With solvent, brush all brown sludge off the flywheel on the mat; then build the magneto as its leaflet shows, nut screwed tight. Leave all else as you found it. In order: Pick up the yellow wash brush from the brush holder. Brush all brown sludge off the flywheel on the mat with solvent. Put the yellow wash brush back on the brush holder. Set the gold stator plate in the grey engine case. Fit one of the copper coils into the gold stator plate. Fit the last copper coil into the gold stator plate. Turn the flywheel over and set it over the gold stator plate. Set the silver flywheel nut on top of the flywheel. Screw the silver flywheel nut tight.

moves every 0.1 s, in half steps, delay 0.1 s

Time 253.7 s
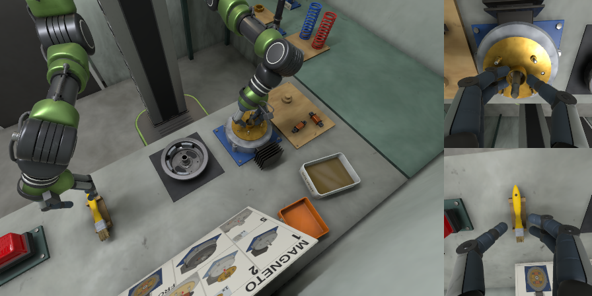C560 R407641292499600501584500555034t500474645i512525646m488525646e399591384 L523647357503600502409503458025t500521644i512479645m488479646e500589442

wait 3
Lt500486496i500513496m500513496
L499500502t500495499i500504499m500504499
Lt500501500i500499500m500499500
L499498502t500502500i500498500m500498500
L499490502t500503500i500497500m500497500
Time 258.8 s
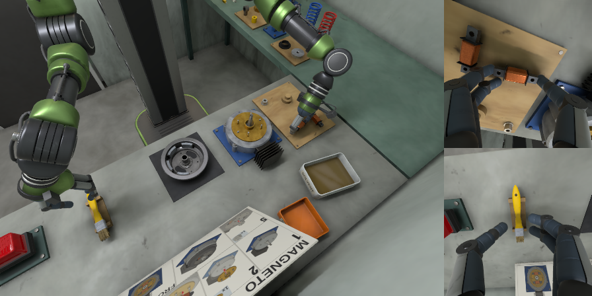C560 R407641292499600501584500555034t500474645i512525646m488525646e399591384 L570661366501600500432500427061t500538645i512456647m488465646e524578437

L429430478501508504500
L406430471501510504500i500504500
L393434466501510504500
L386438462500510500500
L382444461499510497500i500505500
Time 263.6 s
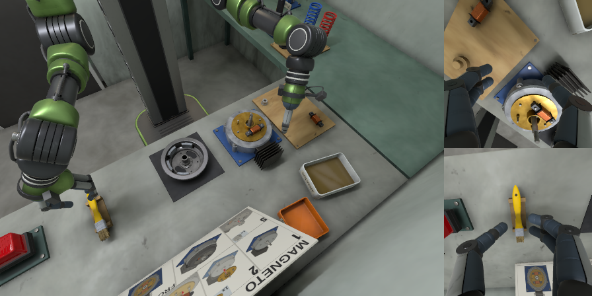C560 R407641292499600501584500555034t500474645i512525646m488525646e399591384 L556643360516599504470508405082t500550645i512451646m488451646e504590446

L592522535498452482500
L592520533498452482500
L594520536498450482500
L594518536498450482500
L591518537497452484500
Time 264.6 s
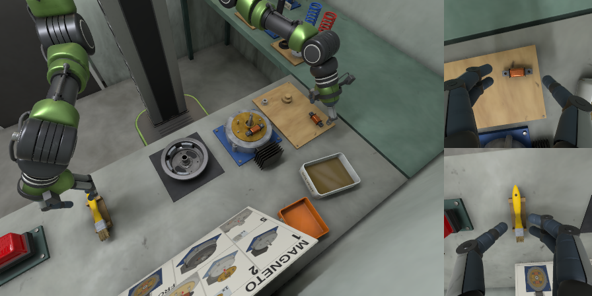C560 R407641292499600501584500555034t500474645i512525646m488525646e399591384 L589650373530594515530505405082t500550645i512451646m488451646e510589447

hold
hold
hold
L499512504
L499524504
L501540504
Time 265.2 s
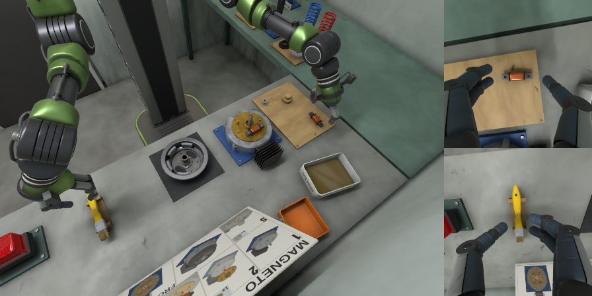C560 R407641292499600501584500555034t500474645i512525646m488525646e399591384 L590650373531594515532505405082t500550645i512451646m488451646e511588446

L501552504
L501556504500498500500
L499554502t500496500i500505500m500505500
L499542502t500495500m500506500
L498532499t500495500i500505500m500506500
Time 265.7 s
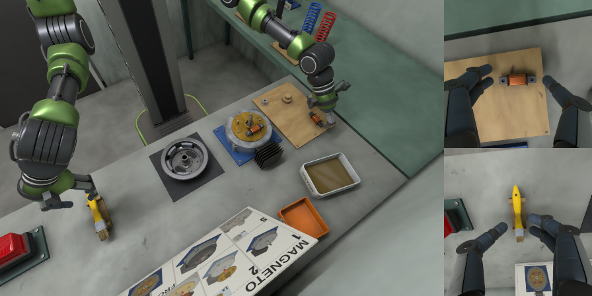C560 R407641292499600501584500555034t500474645i512525646m488525646e399591384 L590659374530594516532505406080t500549645i512452646m488452646e512588445

Lt500495500i500505500m500506500
Lt500495500i500505500
Lt500498500i500502500m500502500
Lt500491499i500505500m500506500
L499504504t500485498i500510499m500511499
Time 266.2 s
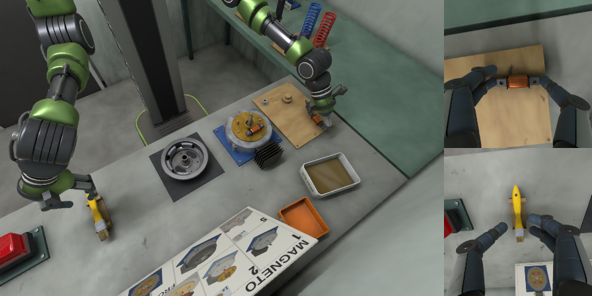C560 R407641292499600501584500555034t500474645i512525646m488525646e399591384 L590662373531594515533505406068t500544645i512459646m488459646e512587444

Lt500485498i500510499m500512499
Lt500486498i500509499m500514499
Lt500491499i500502500m500512499
Lt500496500i500497501m500509500
L499494504t500497501i500495501m500508500
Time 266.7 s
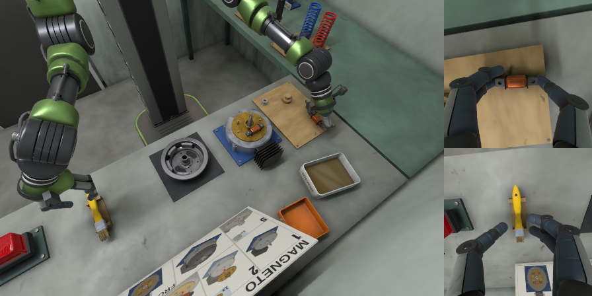C560 R407641292499600501584500555034t500474645i512525646m488525646e399591384 L590663373531594516533505406058t500539645i512470645m488458646e512587444

L497484503500502500500t500498501i500495501m500507500
L489468503500506500500t500498500i500496500m500506500
L477452501500510500500t500498500
L456450500500522500500i500498500m500505500
L435456497502532501500t500497500m500506500
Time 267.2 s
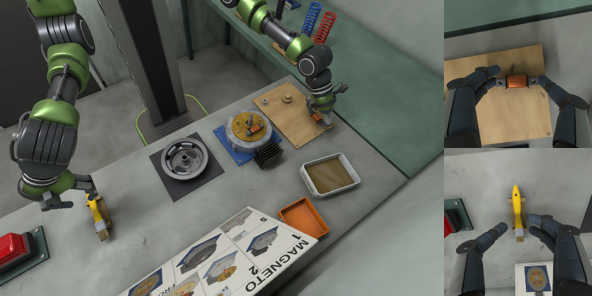C560 R407641292499600501584500555034t500474645i512525646m488525646e399591384 L589659374531594515531505405063t500541646i512463646m488458647e511588446

L420464499502542501500t500495499i500501500m500508499
L413468496502546501500t500494499i500502500
L410472497503548499500
L412472498501550498500t500495500m500507500
L411474500500550500500t500496500i500499500m500506500
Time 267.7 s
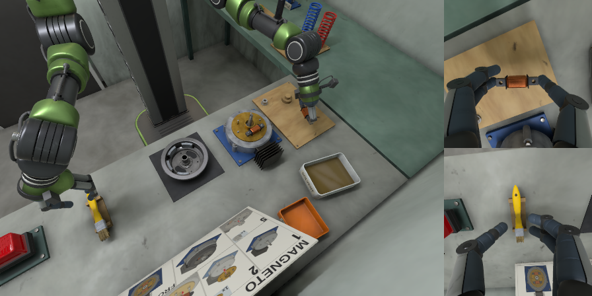C560 R407641292499600501584500555034t500474645i512525646m488525646e399591384 L575651373534594508505506400062t500541645i512464646m488459647e502593454

L413474500500550500500t500497500
L413474502499550502500t500498500m500506500
L410472505499550502500i500499500
L406472509499550502500t500497500
L403472512499550502500t500496500m500507499
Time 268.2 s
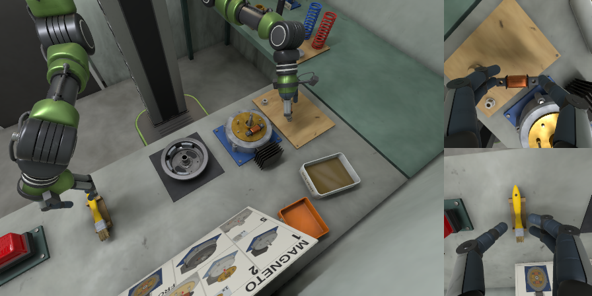C560 R407641292499600501584500555034t500474645i512525646m488525646e399591384 L558646372535594496472506404063t500541646i512463646m488458647e494597462

L403472514499550502500t500495500i500501500m500508499
L403472514499550502500
L404476510501550503500m500506500
L410478505501548503500
L418484493499550502500
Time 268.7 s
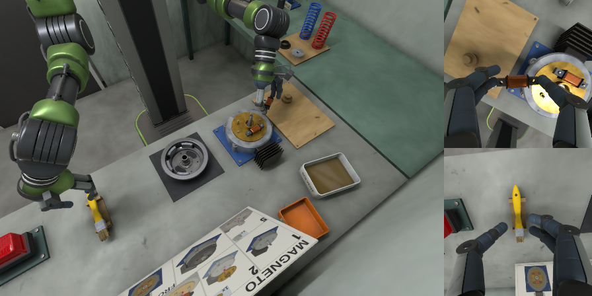C560 R407641292499600501584500555034t500474645i512525646m488525646e399591384 L539640374531594484442506419063t500541646i512464646m488459647e488598470

L425490483499550502500t500496499
L435498468499550502500i500499500m500506499
L443504456499548502500t500497500
L453516451499542502500
L465524454499536502500
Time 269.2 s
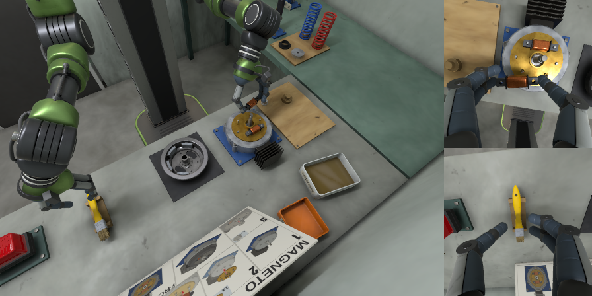C560 R407641292499600501584500555034t500474645i512525646m488525646e399591384 L524638369524594475418505443063t500541645i512463646m488458647e487598469

L477528469500524500500m500507500
L487526483t500495499i500501500m500507499
L494520494m500508499
hold
Lm500506500
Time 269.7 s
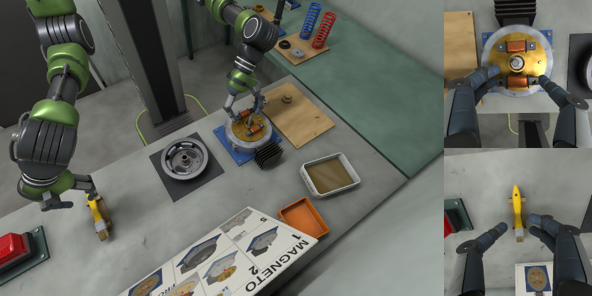C560 R407641292499600501584500555034t500474645i512525646m488525646e399591384 L519643363519594472410505457063t500541645i512464646m488459647e489598464

Lt500496500
Li500499500
Lt500497500m500506499
hold
L502498501501502503500
L504498501505502504500
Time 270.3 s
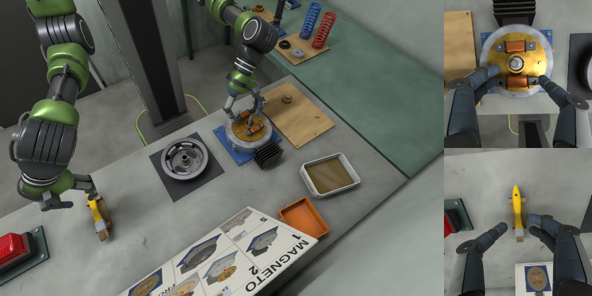C560 R407641292499600501584500555034t500474645i512525646m488525646e399591384 L519644362519594472410505457063t500541645i512463646m488459647e489597464

L504500499t500496500
L502504501
L499510502502500501500
L499516502
L499520502
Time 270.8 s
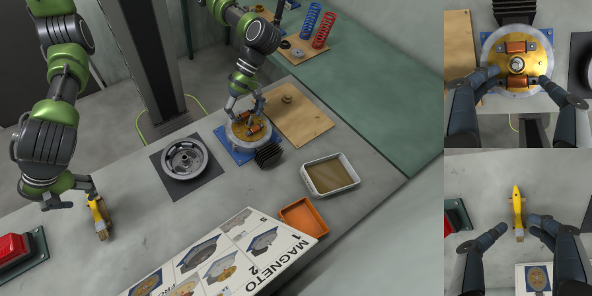C560 R407641291499600501584500555034t500474645i512525646m488525646e399591384 L520644362517595474410505458063t500541645i512463646m488459646e490597462

L499522502
L499518502
L499512502
L499508502
hold
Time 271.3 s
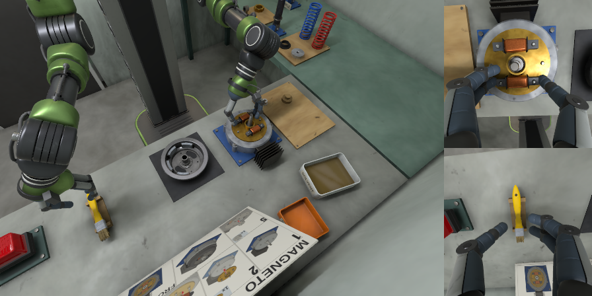C560 R407641292499600501584500555034t500474645i512525646m488525646e399591384 L520647362517595474410505458063t500541645i512463646m488459646e490597462

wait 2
L499500502t500498500m500503500
Lt500499500m500500501
L499498502t500502500i500498500m500499500
L499498502t500503500i500497500m500498500
L499488502t500504500i500495500m500496500
L499476504t500507500i500489500m500493500
L497462503497506495500m500495500
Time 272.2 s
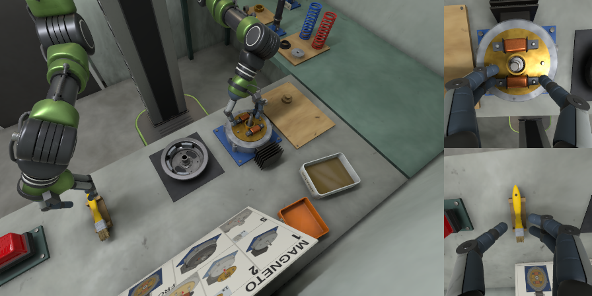C560 R407641292499600501584500555034t500474645i512525646m488525646e399591384 L520647362517595474410505458069t500544646i512461646m488456647e490597462

L495452503495514490500
L491456501491528478500
L487464500486542468500
L483474501480554459500
L479476499479562455500
